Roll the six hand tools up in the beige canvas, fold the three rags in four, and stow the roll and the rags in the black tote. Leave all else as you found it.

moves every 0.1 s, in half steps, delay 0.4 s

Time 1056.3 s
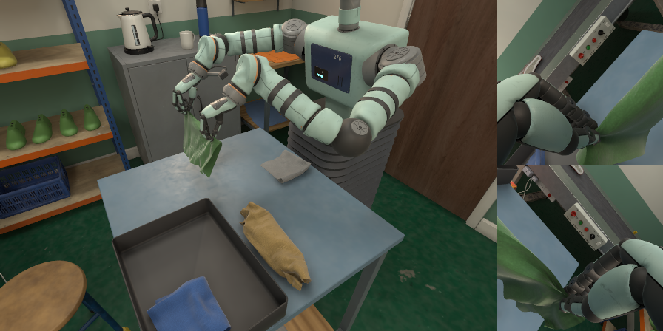C537 R447597452489599492421487441000t513531605i518542606m503544606e466570543 L472597411488599494588513546000t514467605i518456606m505459604e558583387

hold
L506494501
hold
hold
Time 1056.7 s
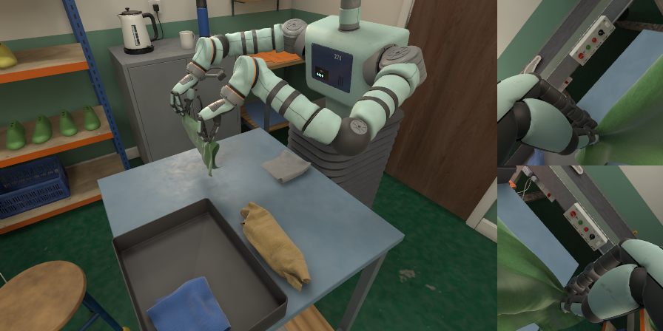C537 R444597450489599492421487440000t513531605i518542606m503544606e466570541 L469597410488599494588513546000t514467605i518456606m505459604e556583388

hold
hold
hold
hold
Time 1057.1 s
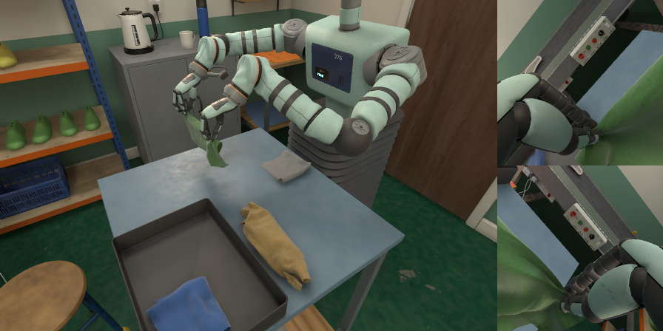C537 R445597451489599492421486441000t513531605i518542606m503544606e466570542 L471597410488599494588514546000t514467605i518456606m505459604e557583388

hold
hold
hold
hold
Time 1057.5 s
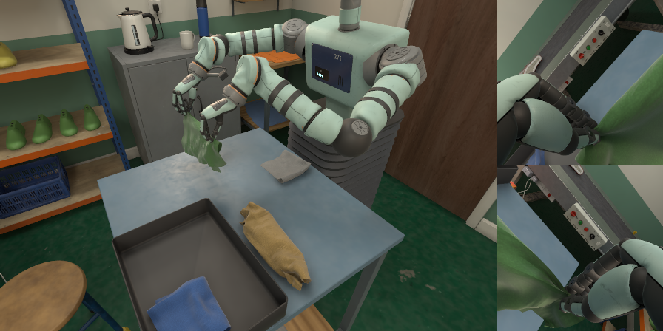C537 R445597450489599492421486441000t513531605i518542606m503544606e466570542 L470597410488599494588514546000t514467605i518456606m505459604e557583388

hold
hold
hold
hold
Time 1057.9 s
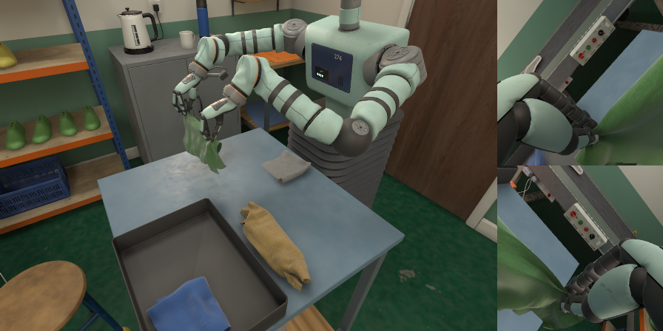C537 R445597450489599492421486441000t513531605i518542606m503544606e466570542 L470597410488599494588514546000t514467605i518456606m505459604e557583388

hold
hold
hold
hold
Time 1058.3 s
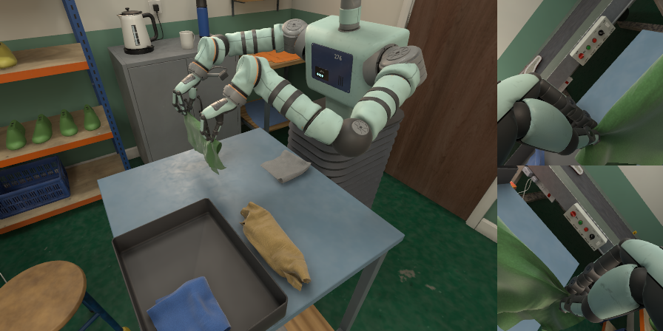C537 R445597450489599492421486441000t513531605i518542606m503544606e466570542 L470597410488599494588514546000t514467605i518456606m505459604e557583388

hold
hold
hold
hold
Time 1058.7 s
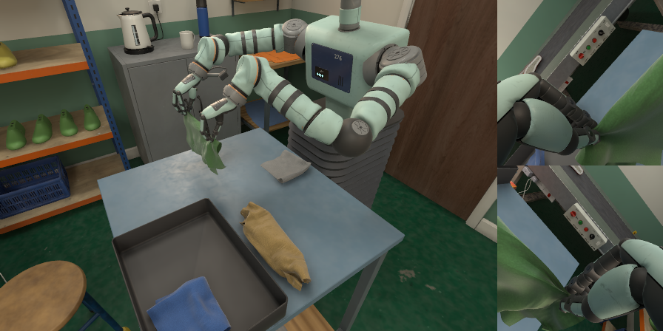C537 R445597450489599492421486441000t513531605i518542606m503544606e466570542 L470597410488599494588514546000t514467605i518456606m505459604e557583388

hold
hold
hold
hold
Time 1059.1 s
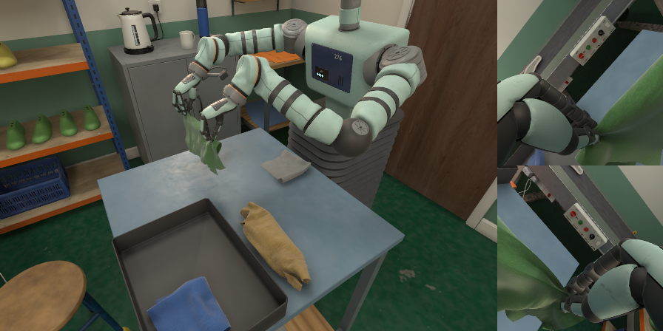C537 R445597450489599492421486441000t513531605i518542606m503544606e466570542 L470597410488599494588514546000t514467605i518456606m505459604e557583388

hold
hold
R504504498499500502500 L503506499499500502500
R503514495 L502514497
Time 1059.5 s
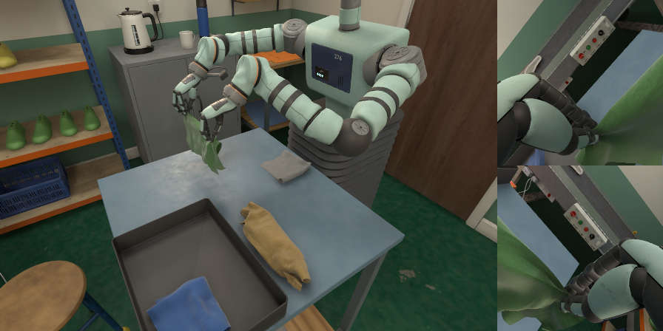C537 R445597450489599492421486441000t513531605i518542606m503544606e466570542 L470597410488599494588514546000t514467605i518456606m505459604e557583388

R503524495498500503500 L503524495496500502500
R504532493499500506500 L504532493
R508536495499500506500 L508534495495500504500
R513534499496500507500 L513534499496500507500
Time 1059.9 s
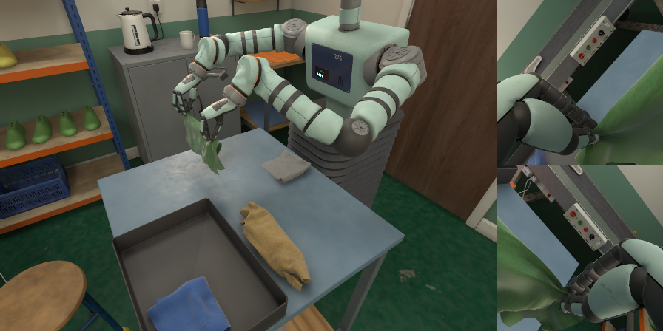C537 R445597450489599492421486441000t513531605i518542606m503544606e466571542 L470598410487599494587514546000t514467605i518456606m505459604e557584388

R520534505495500508500 L520534505495500508500
R526532511494500510500 L526532511493500512500
R527532514493500512500 L528534515493500512500
R528534515493500512500 L528534515493500512500e528526496
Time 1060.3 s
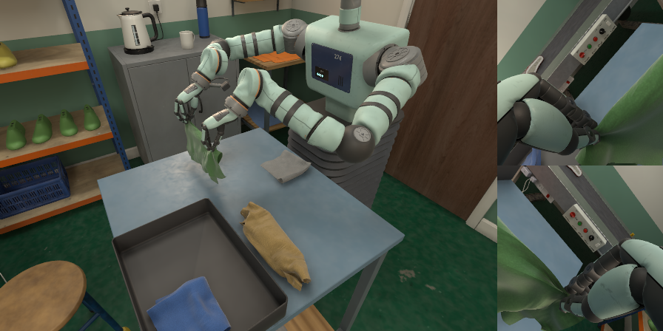C537 R446605449485598491421483441000t513531605i518542605m503544606e467575541 L471605408485599491587517546000t514467605i518457606m505459604e560588388

R530534516493500512500 L529532514493500512500
R530532516493500512500 L530532516493500512500
R528530515494500510500 L528532515494500510500
R527528514494500510500e511524512 L527528514495500508500
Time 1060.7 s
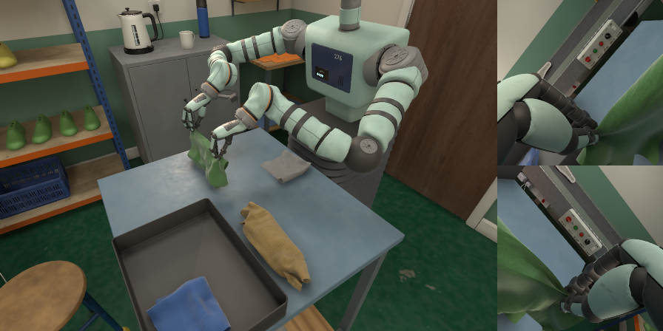C537 R450613450478597486423474442000t513531605i518542605m503544606e468582545 L475613410478596486585526545000t514467605i518457606m505459604e566595387

R527528514495500508500 L525526516496500507500
R525528513496500507500 L524526515496500507500
R525526513497500508500 L524526515496500507500
R524524515497500505500 L525526513496500507500
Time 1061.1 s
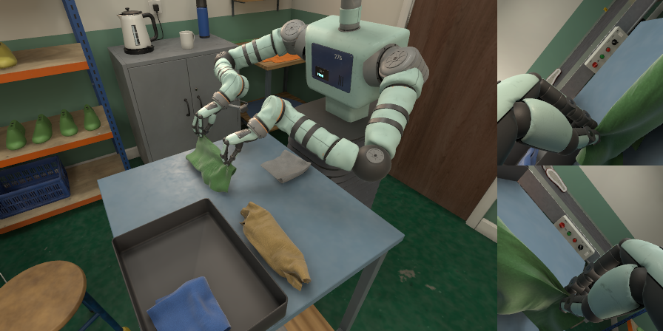C537 R456620454470593481426464444000t513531605i518542605m503544606e471590549 L481620413469593481583536543000t514467605i518457606m505459604e573601387

R524526515497500505500 L525526513496500507500
R525526513496500507500 L524526515496500507500e517514503
R525524513496500507500 L524524515496500507500
R522522514496500507500 L523524512497500505500
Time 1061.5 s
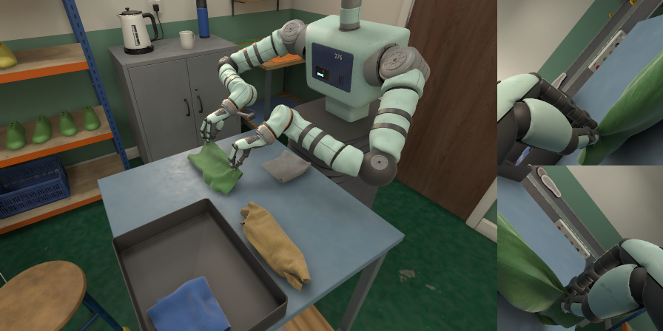C537 R461627456464591478428458445000t513531605i518542605m503544606e474595552 L486627416464591478581542542000t514467605i518457606m505459604e578607388

R519520512 L518518509498500503500
R514512508498500503500e503504502 L512512507498500503500
R507504504e500498500 L508504505
L503500502
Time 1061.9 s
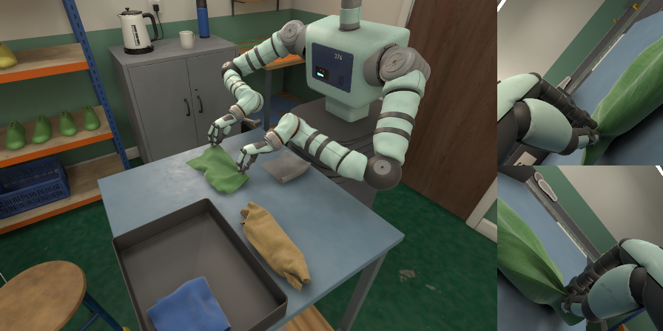C537 R466633459460588475430453446000t513531605i518542605m503544606e477601554 L491633419459588475578548540000t514467605i518457606m505459604e583611389

R502498501
hold
hold
R502494501t503528487i497482491
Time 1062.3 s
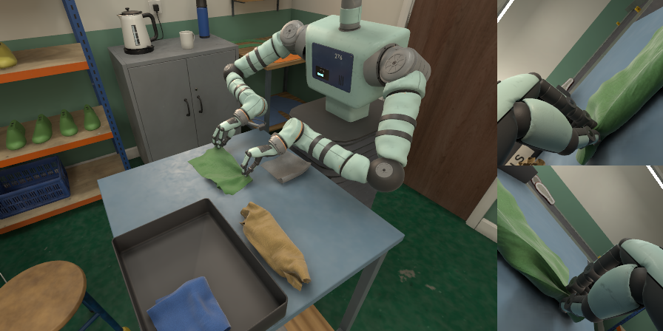C537 R468636461458587473431450447000t513531605i518542605m503544606e479603556 L494636421457587474577550539000t514467605i518457606m505459604e585613390

R502490501t501516493i499493496m500498497
R500488500t500497498i500512501m500511499
R500490500t499485500i500515500m500515500
R502490501t499482500i499520499m500517500
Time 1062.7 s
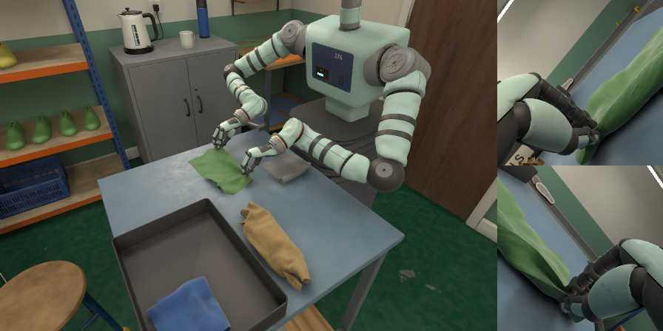C537 R468636461458587473431450447000t513531605i518542606m503544606e479603556 L493636421457587474577550539000t514467605i518457606m505459604e585613390

R502490501t500487500i499513499m500510500
R502492501t500495500i499506500
R503496502
R510498506
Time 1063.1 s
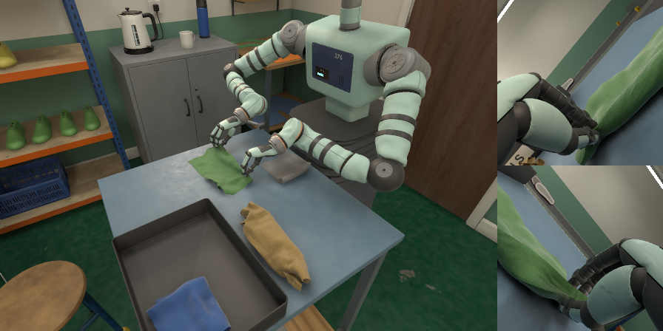C537 R468635461458587473431450447018t513524604i518554606m503556605e479603556 L493636421457587474577550539000t514467605i518457606m505459604e585613390

R516496512
R519496514
R518498513
R512498507
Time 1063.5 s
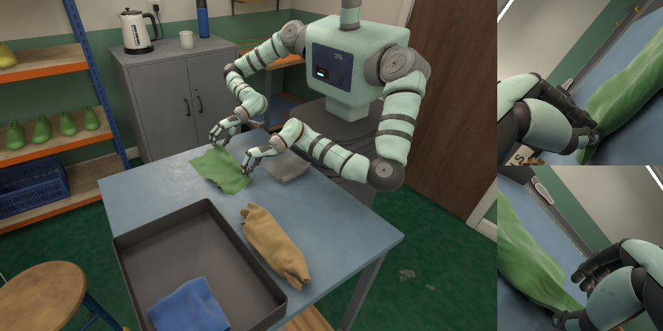C537 R469634461458587473431450447035t513515604i517563605m503563605e479603556 L493636421457587474577550539000t514467605i518457606m505459604e585613390

R505496503
hold
hold
R502488501
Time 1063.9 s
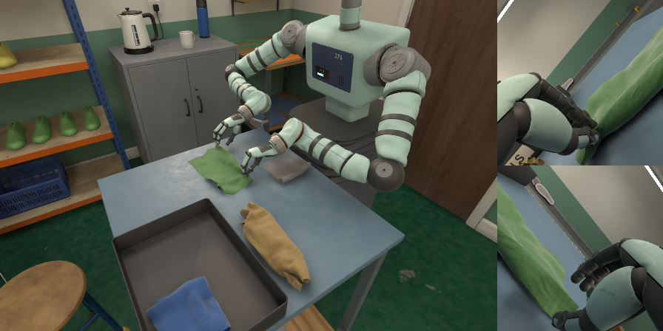C537 R472634464458587473431450447035t513515605i517563606m503563605e480604558 L493636421457587474577550539000t514467605i518457606m505459604e585613390

R502480501e490490496
R500474500
R495470497502500497500
R486470492506500490500
R478474486510500485500
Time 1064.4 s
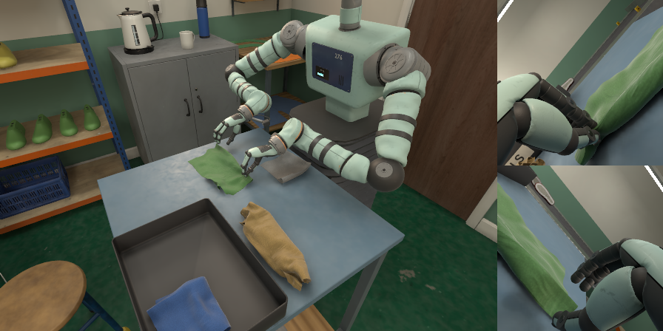C537 R472633464458587473431450447035t513515605i517563606m503563605e480604558 L493636421457587474577550539000t514467605i518457606m505459604e585613390

R468478483513500480500
R463478479512500477500e474454477
R462478478512500477500
R465480481514500478500
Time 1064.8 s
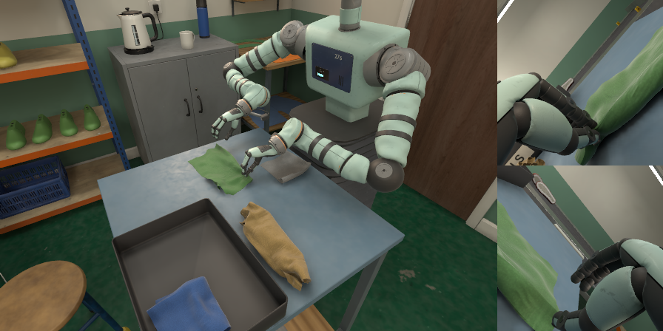C537 R471628463461589475430454446035t513515605i517563606m503563605e478601557 L493636421457587474577550539000t514467605i518457606m505459604e585613390

R475484487511498483500
R484486492506500487500
R493492496
hold
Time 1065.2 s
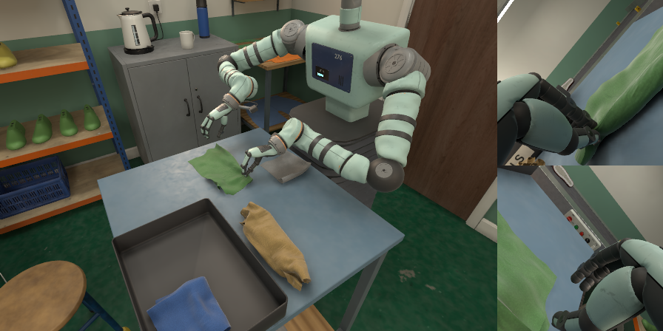C537 R463624459476596484423471442035t513515605i517563606m503563605e473592552 L493636421457587474577550540000t514467605i518457606m505459604e585613390

hold
R498502496501500498500t500503500i500497500m500497500
R492510490502500497500t500504500m500499500
R487516483505500496500t501513497i500492498m500496499
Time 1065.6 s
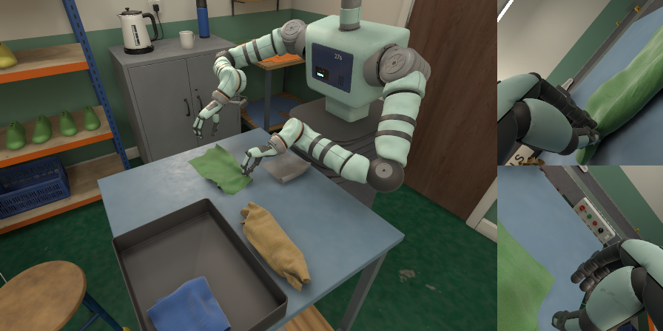C537 R459622457486599490421483441035t513515605i517563606m503563605e471588549 L493636421457587474577550539000t514467605i518457606m505459604e585613390

R484520476507500493500t500502500i500498500m500499500
R482522472505500492500t501509498i500494499m500496499
R482524472505502492500t499496501i500502501m500499501
R483524475505502492500
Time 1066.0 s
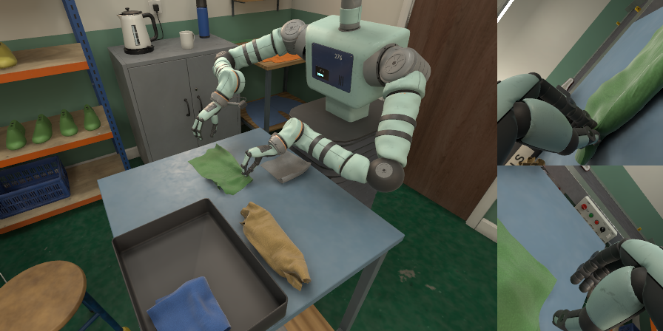C537 R458623456488599490421484441031t513518605i517561606m503562605e471589548 L493636421457587474577550539000t514467605i518457606m505459604e585613390

R483522475505500492500
R484520481506500494500
R490518486502500497500
R495514492501500498500
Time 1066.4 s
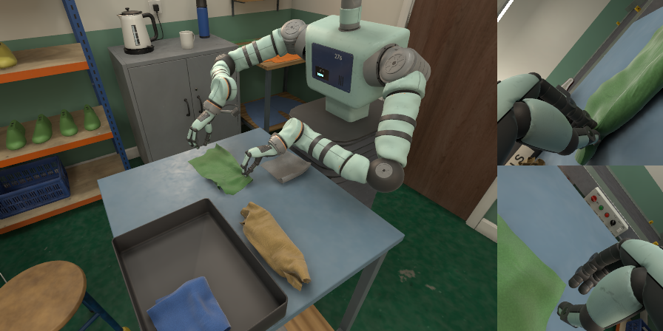C537 R454629450494600496420493441020t513525603i517555605m503558605e471590541 L493636421457587474577550540000t514467605i518457606m505459604e585613390

R498512496
R500512500500502500500
R502514501
R502512501500500500500
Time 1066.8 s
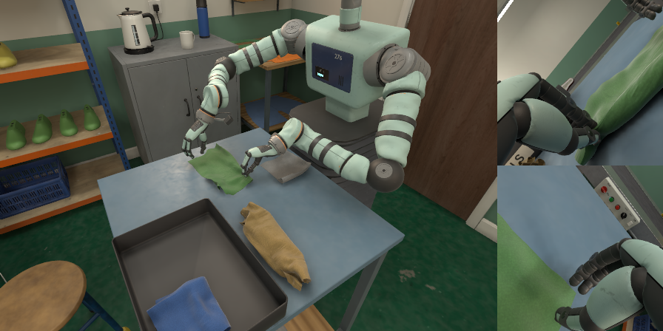C537 R450635445499600499419499441026t512520604i517558606m503559606e472591534 L493636421457587474577550540000t514467605i518457606m505459604e585613390

R502510501
R502506501
hold
Ri501501500
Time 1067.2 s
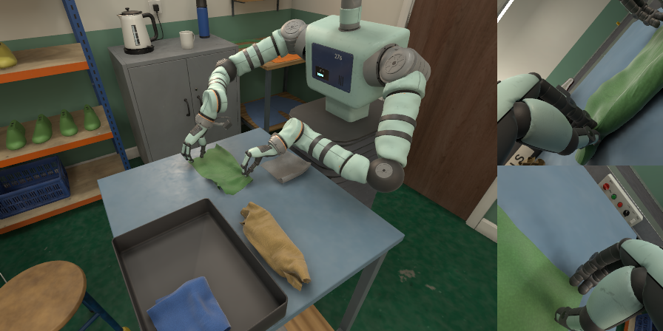C537 R450638445500600500419500441026t512520604i517558606m503559606e473592533 L493636421457587474577550540000t514467605i518457606m505459604e585613390

Rt500499500
Rm500501500
Rt501500500m500499500
R503502502t500504500i500496500m500495500
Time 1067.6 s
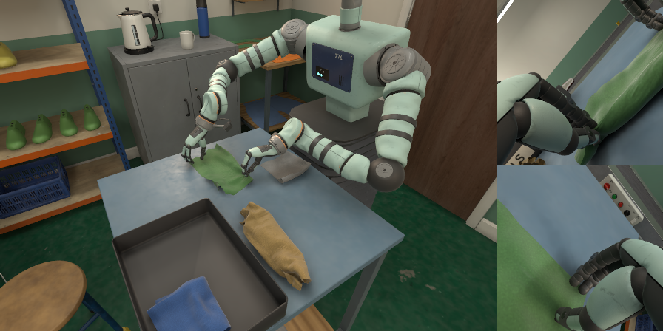C537 R450639444499600500419499441026t512520604i517558605m503559605e473593533 L494636421457587474577550539000t514467605i518457606m505459604e585613390

hold
R505502503t500504500i500495500m500495500
Rt500504500i500495500m500495500
R505502503t500504500i500495500m500495500
Rt500504500i500495500m500495500
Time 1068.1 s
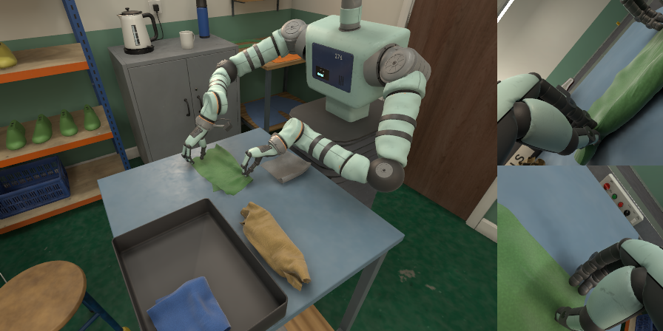C537 R450639444499600500419499441023t513521604i518557605m503556605e473593533 L493636421457587474577550539000t514467605i518457606m505459604e585613390

R504502505t500504500i500495500m500495500
R504502505t500504500i500495500m500495500
R505502503t500504500i500494500m500495500
R505502503t500504500i500494500m500495500
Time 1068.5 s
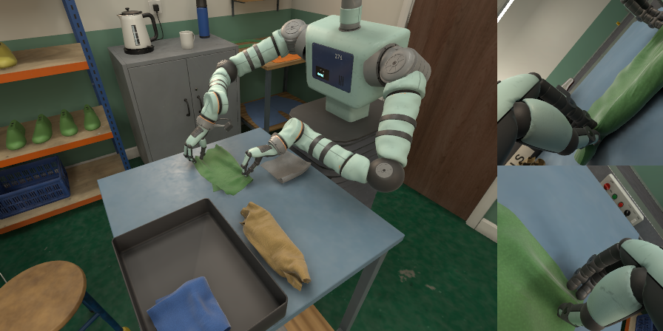C537 R451639445500600500419499441013t512525604i518551605m503550605e473593534 L494636421457587474577550539000t514467605i518457606m505459604e585613390

Rt500504500i500494499m500495500
R504502505t500504500i500494498m500494500
R504502505t500505500i500495498
R504504505t501507498i499494498m500498499
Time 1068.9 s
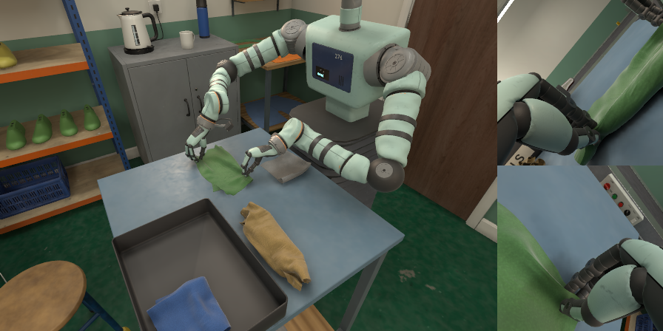C537 R451639445500600500419499441003t513530604i518545606m503545605e473593534 L494636421457587474577550540000t514467605i518457606m505459604e585613390

R505504503t502518493i498487495m501494496
R503502502t503527487i497481491m501491494
Rt504529486i496480490m501490494
R501500503m500489494
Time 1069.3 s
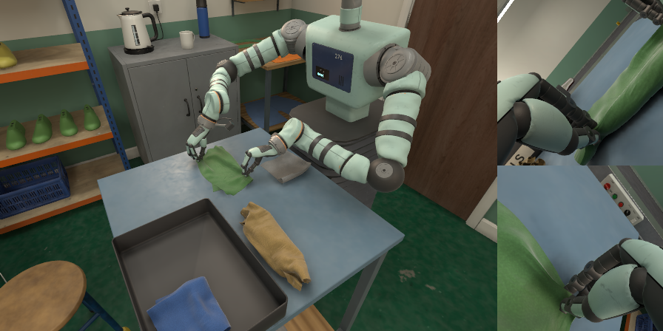C537 R451639445499600500419499441000t513531605i519543606m503540606e473593534 L494636421457587474577550540000t514467605i518457606m505459604e585613390

hold
hold
hold
R503492502
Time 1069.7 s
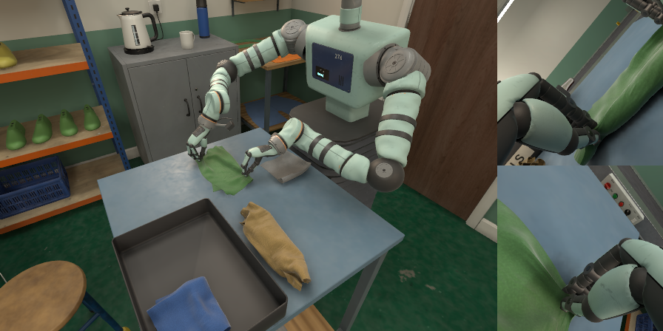C537 R452639446500600500419500441000t513532605i519541605m505541606e473593534 L493636421457587474577550539000t514467605i518457606m505459604e585613390

R503484502499500502500
R503474502e493486503
R505468503499500502500e492482502
R507468504498500503500
R505468503
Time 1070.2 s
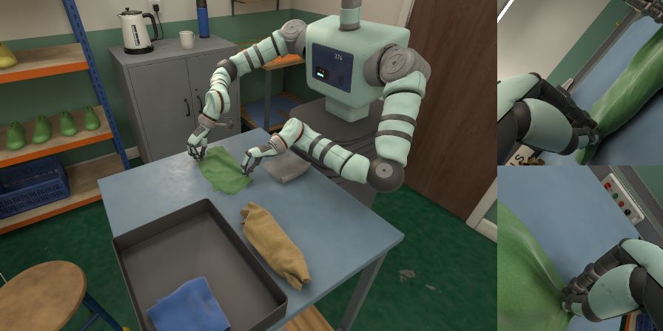C537 R452638446500600500419500441000t513532605i519541605m504540606e473593535 L493636421457587474577550540000t514467605i518457606m505459604e585613390

R503474502499500502500
R503480502
hold
hold
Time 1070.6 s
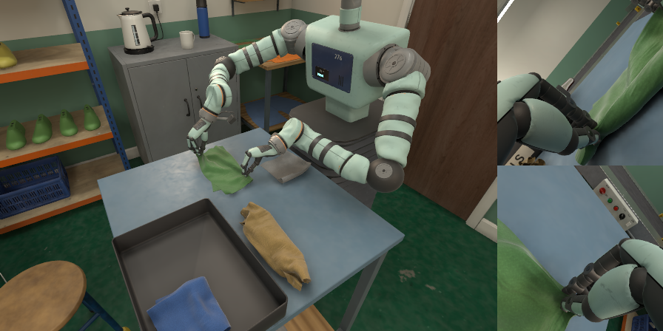C537 R453632446498600499419497441000t513532605i519541605m504540606e472590536 L493636421457587474577550539000t514467605i518457606m505459604e585613390

hold
hold
hold
R503488502 L500494500
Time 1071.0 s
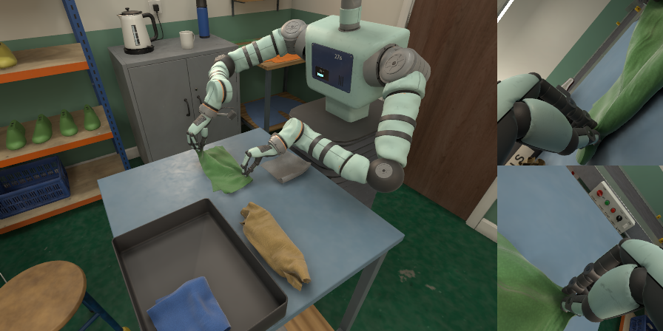C537 R453629446497600498419497441000t513532605i519541605m504540606e471589536 L493636421457587474577550539000t514467605i518457606m505459604e585613390

R507478504499500502500 L498490499501500498500
R509466508 L496486495505500496500
R510456511499500502500 L493482496505502496500
R510448511499500502500 L490480494505502496500
R513442510497500501500 L489478491506502494500e484478488
R510440511498500503500 L487472490507502493500e482474487
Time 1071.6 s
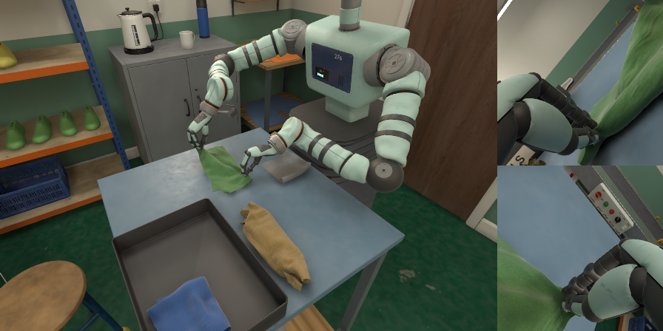C537 R454627447496600498419496441000t513532605i519541605m504540606e471588536 L493635420458587475578549540000t514467605i518457606m505459604e585613390

R505440508 L485468490505502492500e479476492
R500440504499500502500 L480464487506500490500e475474491
R493440500 L476458485506500490500
R489442495499500502500 L475450484506500490500
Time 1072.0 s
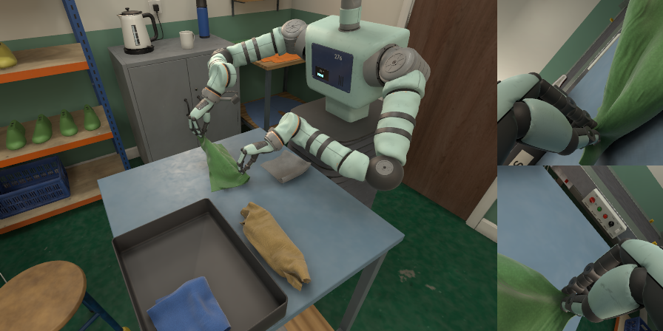C537 R456615449495600496419494441000t513532605i519541605m504540606e469583538 L490631418462590479580544541000t514467605i518457606m505459604e583610388

R485442493498500503500 L473448483507500488500
R483440494 L471448482506500487500
R481442493498500503500 L469448481505500489500
R481444493 L469448481506500490500e464454497
